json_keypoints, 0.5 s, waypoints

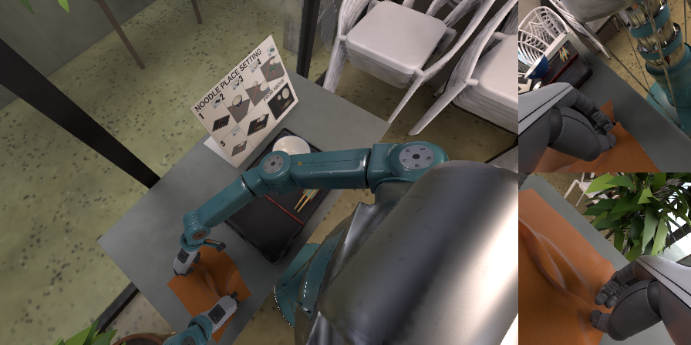R 490 149 814, 1 2 -100, 22 98 2, 12, tips 16 38 122, 21 62 123, 4 70 125. L 312 203 819, 0 0 -100, 25 97 0, 0, tips 14 -45 122, 21 -58 125, 4 -56 124. Base. Camera 222 61 1681, 23 -33 -91, -89 -46 -6
{"right": {"points": [488.4, 147.5, 933.8, 486.0, 133.8, 813.6, 493.1, 165.2, 814.2], "thumb": [15.9, 38.3, 121.6], "index": [20.9, 61.6, 123.5], "middle": [4.0, 69.6, 124.7]}, "left": {"points": [311.1, 203.6, 939.1, 314.0, 212.9, 819.1, 309.0, 193.6, 819.1], "thumb": [14.3, -45.1, 122.0], "index": [20.7, -57.8, 125.1], "middle": [4.4, -55.9, 124.0]}, "base": [0.0, 0.0, 0.000]}

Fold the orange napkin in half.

{"right": {"points": [488.1, 142.0, 929.7, 486.5, 133.3, 809.6, 490.9, 152.8, 809.8], "thumb": [18.1, 61.0, 113.4], "index": [20.5, 45.7, 118.0], "middle": [4.2, 56.5, 121.5]}, "left": {"points": [311.4, 203.7, 939.0, 314.3, 213.0, 818.9, 309.3, 193.7, 819.0], "thumb": [17.5, -57.3, 116.8], "index": [20.1, -46.1, 121.1], "middle": [4.8, -52.6, 122.0]}, "base": [0.0, -0.1, 0.000]}
